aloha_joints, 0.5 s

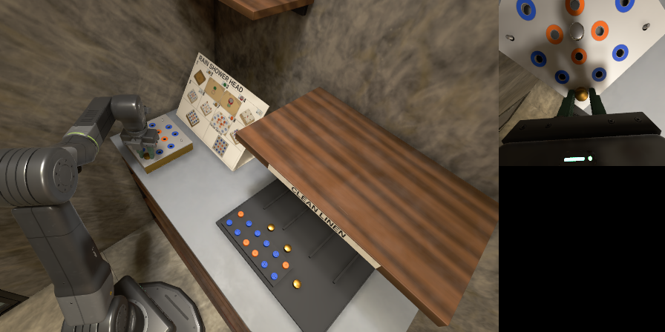R joints -46 32 71 0 77 9, 473 335 66, 0 0 -100, 60 -80 0, 27. Torso joints 290. Base. Camera 216 -278 803, 52 32 -79, 63 -77 10
[-0.803, 0.563, 1.239, -0.001, 1.339, 0.161, 0.25, 0.290, 0.000, 0.000, 0.000]

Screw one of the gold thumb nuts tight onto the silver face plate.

[-0.811, 0.561, 1.238, -0.002, 1.341, 0.170, 0.25, 0.290, 0.000, 0.000, 0.000]
